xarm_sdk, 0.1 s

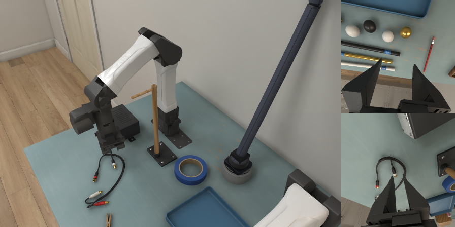R 309 -298 57, -2 22 -98, -96 27 8, 23. L 398 291 112, 5 -3 -100, 4 100 -2, 75. Camera 559 381 831, -44 -61 -66, -81 59 0
right.set_servo_cartesian([308.7, -298.5, 57.3, 175.4, 11.9, -106.5])
right.set_gripper_position(257)
left.set_servo_cartesian([398.0, 291.5, 112.4, -178.7, 3.2, 178.0])
left.set_gripper_position(850)

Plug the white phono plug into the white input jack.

right.set_servo_cartesian([297.5, -292.4, 56.0, 177.0, 13.4, -95.6])
left.set_servo_cartesian([398.0, 291.3, 112.4, -178.7, 3.2, 177.9])
